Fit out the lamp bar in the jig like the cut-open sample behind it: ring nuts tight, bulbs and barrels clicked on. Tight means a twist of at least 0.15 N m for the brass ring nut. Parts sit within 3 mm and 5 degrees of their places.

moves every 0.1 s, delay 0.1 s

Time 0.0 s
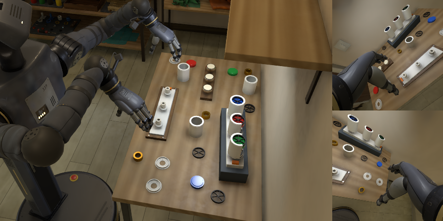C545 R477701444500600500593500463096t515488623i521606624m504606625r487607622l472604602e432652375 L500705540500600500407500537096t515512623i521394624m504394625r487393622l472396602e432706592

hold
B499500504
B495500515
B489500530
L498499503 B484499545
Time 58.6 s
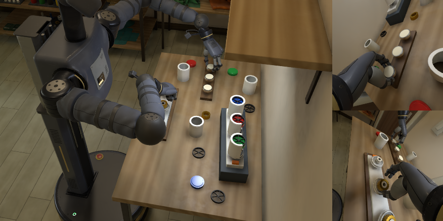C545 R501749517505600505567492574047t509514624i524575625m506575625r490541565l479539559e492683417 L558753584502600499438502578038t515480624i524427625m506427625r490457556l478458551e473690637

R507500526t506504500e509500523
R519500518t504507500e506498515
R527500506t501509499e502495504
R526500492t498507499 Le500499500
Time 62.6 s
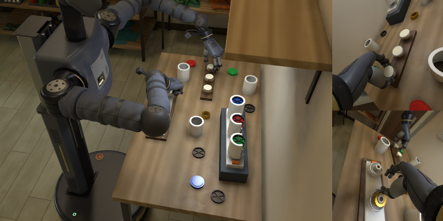C545 R509750523505600506563492577035t517525623i524575625m506575625r490540566l479539559e495682424 L558754584502600499438502578038t515480624i524427625m507427625r490457556l478458551e473690637

R491500476t496493501e490499478
R481502483t498492501e492504482
R476501495t501491501e498505494
R480500503t503493501 Le500498500
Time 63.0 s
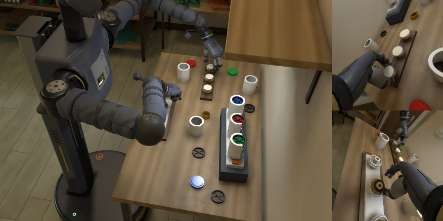C545 R505750515505600506563492577040t510521623i524575625m506575625r490540566l479539559e491682416 L558753584502600499438502578038t515480624i524427625m507427625r490457556l478458551e473691637

R488500504t506495501
Rt507500501
Rt507502501
Rt504504500
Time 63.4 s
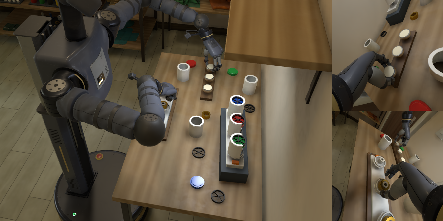C545 R501750516505600506563492577048t515513625i524575625m506575625r490540566l479539559e492683416 L558753584501600499438502578038t515480624i524427625m507427625r490457556l478458551e473690637

Rt502505500
R499500500499500502500t501505500
R498501498495500504500t501506500
R497501497494490504500t499505499i500499500m500499500
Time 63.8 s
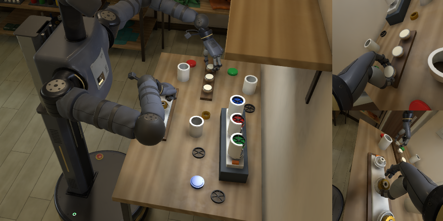C545 R500750516503600504563495577045t517516625i524575625m506575625r490540566l479539559e492682416 L557753584501600499438502578038t515480624i524427625m507427625r490457556l478458551e473690637

R498501498496473503500t499512498i499494500m500494499r500501498l500500499
R499500499499467501500t499517496i499490499m500490498r500500497l501500497e497461505
R501499499501479500500t500524493i499487497m499487496
R501499499t500524493i499489497m499487496r500500497l501501497
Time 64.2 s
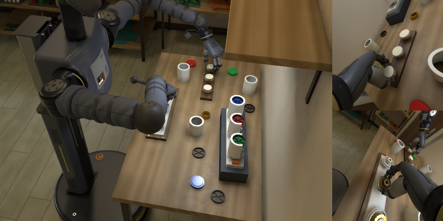C545 R500750515500600499534501594034t517523624i523570625m506573625r490540564l479539557e491671418 L557753584501600499438502578038t515480624i524427625m507427625r490457556l478458551e473690637

Rr500500497l501501497
R500499500500505500500t501525493i499488497m500488497e500509497 Lt502485497i498508498
R499500500499522500500i499487497r500501497l500500498e502531494
R500500500500539500500t501526492i498487497m500487496l500500498
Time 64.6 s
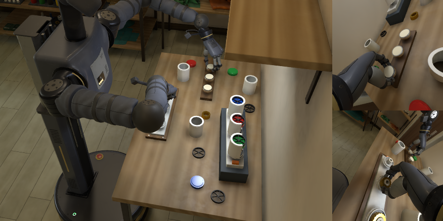C545 R500750514500600499538501593028t516525624i524568625m506569624r490540560l479540554e491670418 L557753584501600499438502578038t516480624i524427625m507427625r490457556l478458551e473690637

R501500499500548499500
R501500499500551499500i498487496m500486495r500501498l500501498e514523530
R501500499500552499500
R501500500500552500500
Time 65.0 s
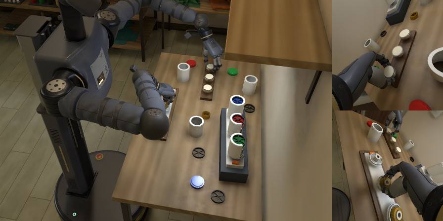C545 R500750515500600500588500547028t516526624i524567625m506569625r490541558l479540552e495684423 L557753584502600499438502578039t516481624i523427625m507427625r490457556l478458551e473690637

R500500499499552500500r500501498l500501499e511519550
R500499499499549500500e505531545
R500499499499531499500
R499499499
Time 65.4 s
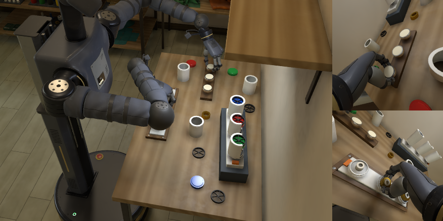C545 R500750515500600500597500478028t516526624i524567625m506570625r490542556l478542551e499695442 L558754584501600499438502578039t516481624i523427625m507427625r490457556l478458551e473690637

Rt503525491r499501500
R500499499500500500500
R500499499500502500500
R500499499500512500500
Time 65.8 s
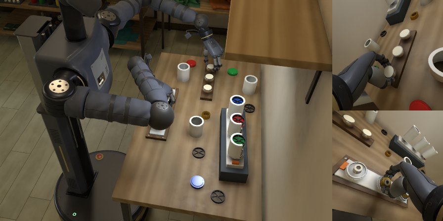C545 R500750515500600500596500474028t516526624i524567625m506569625r490543556l478542551e498697445 L558754584501600499438502578039t516481624i523427625m507427625r490457556l478458551e473690637

R500499499500523500500e501499520
R499499499500529500500e504482523
R499499499500527500500e503475524 Lt500485498i499508499
R499499499500517500500
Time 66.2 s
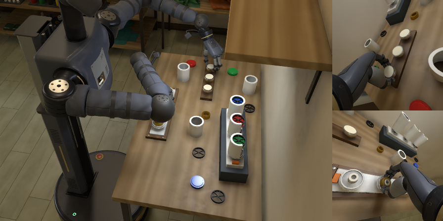C545 R500750515500600500583500444028t517526624i524567625m506569625r489543556l478542551e499695451 L558754584501600499438502578039t516481624i523427625m507427625r490457556l478458551e473690637

hold
R499499499500501500500e500498503
Re500497502
hold
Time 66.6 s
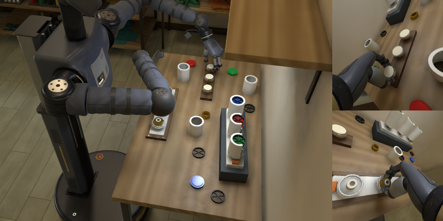C545 R500750515501600500576499435028t517526624i524567625m506569625r489543556l478542551e499692455 L558753584501600499438502578039t515481625i524427625m507427625r490457556l478458551e473690637

hold
R500499499500523501500e500488515
R500499499500543500500e500479524
R500499500500533500500
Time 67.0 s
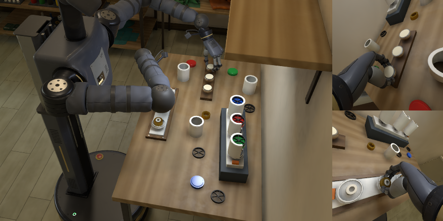C545 R500750515500600500561500420028t517525624i524567625m506569625r489543556l478542551e499690457 L558753584501600499438502578039t515481625i524427625m507427625r490457556l478458551e473690637

R499499500500513500500t504525492m499486495
hold
hold
hold
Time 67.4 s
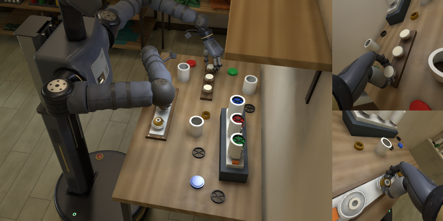C545 R500750515500600500543500410027t516526624i524566625m506569625r489543556l478542551e499687462 L558753584501600499438502578039t516481625i524427625m507427625r490457556l478458551e473690637

hold
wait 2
R499498500t503521494i498490497m500488496
R499498500500496500500t501508498i499496499m500495499
R499498499500482500500t500499500i500501500m500501500e501498491
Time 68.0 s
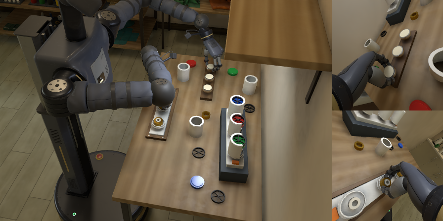C545 R500750515500600500543500410027t517526624i524567625m506569625r489543556l478542551e499687462 L558753584501600499438502578039t516481625i524427625m507427625r490457556l478458551e473690637

R499498500500466501500t500498500i500502500m500502500e501507483
R499499500500458500500t498497500i500503500m500503500e501515473
R499500499501457500500t498497500i500503500m500504500e499517470
R500500500501457500500i500502500e499506466
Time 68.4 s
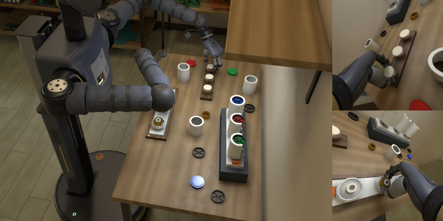C545 R500750515500600500576500435034t518522624i524570625m506572625r489543556l478542551e499690455 L558753584501600499438502578039t516481625i524427625m507427625r490457556l478458551e473690637

R500500500500459500500t498504500i500497500m500496500r501497510l501497509
R500500500500474499500m500495500
R500501500500491500500t499501500m500495500
R500501499t499499500i500496500m500495500
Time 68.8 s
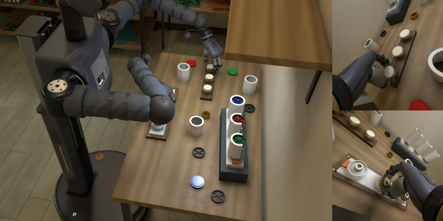C545 R500750515500600500599500483033t516522624i524569625m506571625r490540563l479539557e499689443 L557753584501600499438502578039t515481625i524427625m507427625r490457556l478458551e473690637

R500501499500502500500t499504499i499499500m500498499 Lt500485497m499506499
R500500500500512500500t500517497i499495499m500494498r500500498l500501498e499520508
R499500500500523500500t501523495i498493498m500492497r500500497l501500497
R500500500500529500500t501521495l501500497e499518523
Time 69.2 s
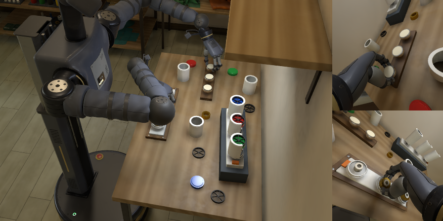C545 R500750514500600500597500478031t516522624i524568625m506569625r490540566l479539559e499692444 L557753584501600499438502578039t515480625i524427625m506427625r490457556l478458551e473690637

R500500499499528500500t502520494i499490497m500489496r500500497l501500497e502495522
R500500498499518500500t503522493i499489497m499487495r500500497
Rt505525492i498488497m499485495l500500498
R499500498t506527491m499484494r499500497l500500498
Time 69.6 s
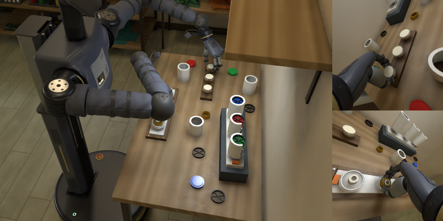C545 R500750515500600500583500445028t513525624i524566625m507570625r491540561l479539555e499695452 L558753584501600499438502578038t515480625i523427625m506427625r490457556l478458551e473690637

Rl500500498
R499500498500504500500t507527491r500501497l500501498e501494501
R499500498500523500500i498488496r500501498e501482517
R499500498500541500500e501476525
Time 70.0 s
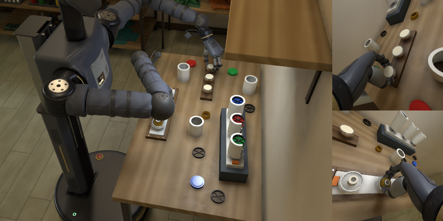C545 R500750515500600500582500443027t514526624i524566625m507569625r490540559l479539553e499694453 L558753584501600499438502578038t515480625i523427625m506427625r490457556l478458551e473690637

R499500499500532500500r500501499l500501499e500484519
R498500498500513501500
R498500497500503501500t511527491i497490497m498482493r500501499
hold
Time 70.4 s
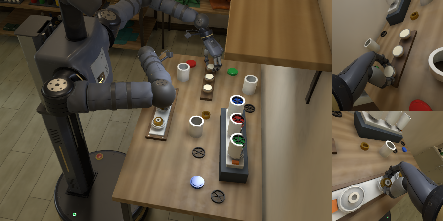C545 R500750515500600500554500416027t511526624i525564624m508571625r490541557l478541552e499687460 L558753584501600498438502578038t515480625i523427625m506427625r490457556l478458551e473690637

R497500498t510521494i497493498m498486495l500501499
Rt503507499i499497500m499495499l500501500
R497499498t500499500i500501500m500501500l500500501
Rt500498500i500502500m500502500l500499501
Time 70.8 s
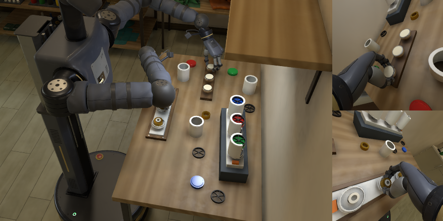C545 R500750515500600500554500416029t511525624i525565625m508571626r490542557l478542551e499687460 L558753584501600499437502578038t515480625i523427625m506427625r490457556l478458551e473690637

R498497498t500497499i500502499m500503499
R499490499500499500500t500497500i500503500m500504500e501489498
R502484499500497500500t502493500i499507500m500505500r500500503l500500502e500483499
R507486500500493500500t503495500i499508500m499502500r500499504l501498503e500483496
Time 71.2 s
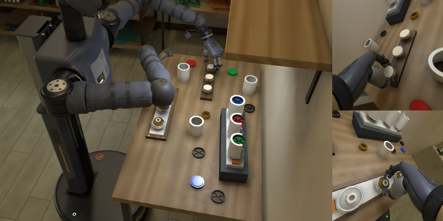C545 R500747514500600500554500416036t511521624i526569625m508575625r490542557l478541552e499686460 L558753584501600499438502578038t514480625i523427625m506427625r490457556l478458551e473690637

R512491499500489501500t503497500i498506500r500499507l501499505e501489489
R517496497500485500500t502499500m499500499e501497485 Le500498500
R521499496500482500500m499501500r500500504l500500503e501504481
R523501496500482500500e500502481
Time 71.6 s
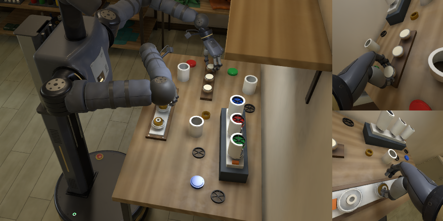C545 R506744514500600500568500427045t514517624i524577625m507577625r490541564l479540557e500681456 L558754584502600499437502578038t514480625i523427625m506427625r490457556l478458551e473689637

R523500497501482500500r500500502l500500502e500503479
R523502497500481500500e500509479
R523502497500481499500e500508479
R523504496500482499500e499505480
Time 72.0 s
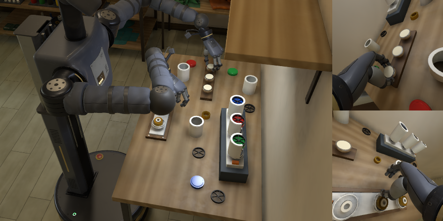C545 R516744513499600499586500449046t515516624i524577625m506578625r490541566l478539559e500683448 L558753584501600499438502578038t514480625i523427625m506427625r490457556l478458551e473689637

R523503497501482500500 Lt502485497m500507498
R523503497500481500500e497502479 Le500500500
R523503496500481500500
R523503496500482500500
